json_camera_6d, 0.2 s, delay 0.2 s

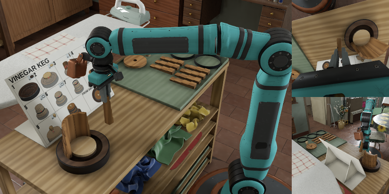R -145 2 1217, 0 80 61, -55 51 -66, 10. Camera 938, 0 -80 -60
{"arm": {"position": [-0.145, 0.002, 1.217], "rotation": [0.833, 0.333, -0.443, -0.554, 0.506, -0.661], "gripper": 0.010}}

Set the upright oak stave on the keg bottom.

{"arm": {"position": [-0.188, 0.038, 1.200], "rotation": [0.864, 0.302, -0.403, -0.504, 0.519, -0.691], "gripper": 0.000}}
